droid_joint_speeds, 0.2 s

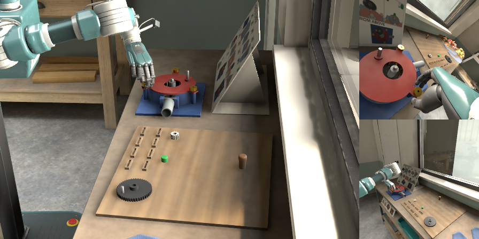R joints 104 -1 -109 97 88 -104 157, 456 77 75, 0 0 -100, 46 -89 0, 33, tips 15 23 125, 24 71 125, 7 71 125, -10 40 66, -21 39 59. Torso joints 602. Base. Camera 619 -1741 906, -2 88 -47, 100 1 -3

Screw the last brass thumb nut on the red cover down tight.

[0.13, 0.41, -0.08, 0.83, -0.96, 0.66, -1.31, 0.65, 0.000, 0.000, 0.000, 0.000, 0.000, 0.000, 0.000, 0.000, 0.000, 0.000, 0.000, 0.000, 0.000, 0.000, 0.000, 0.004, 0.000, 0.000, 0.00]
